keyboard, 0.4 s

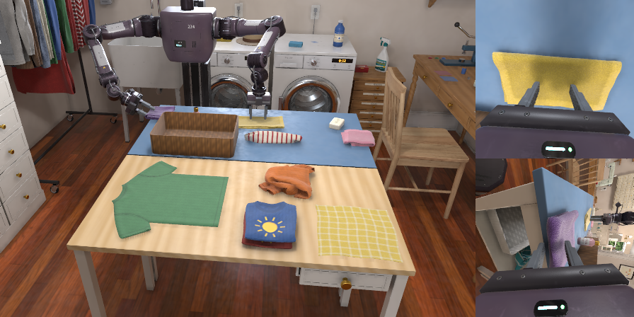R -447 856 1891, 88 47 -9, 47 -88 -5, 40. L 105 834 1796, 0 100 0, 100 0 -2, 61. Base. Camera 870, 0 51 86, 100 0 0

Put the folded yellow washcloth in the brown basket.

L> d1 f12 s1
